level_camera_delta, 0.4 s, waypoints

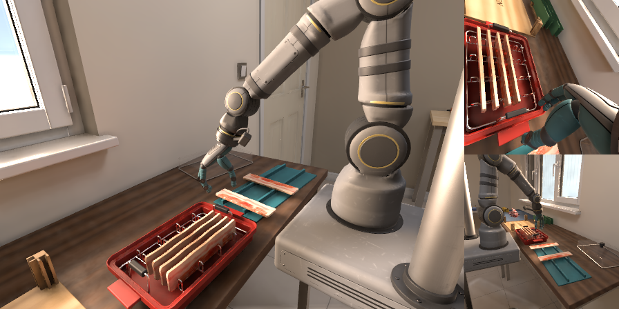R -39 289 563, 23 97 0, -97 23 6, 53, tips 13 7 105, 18 72 106, 3 72 106. Base. Camera 410, -1 34 94, 100 3 0

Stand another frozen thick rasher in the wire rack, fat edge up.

R573507591503447478499t500500500i500500500m500499500 B500499500
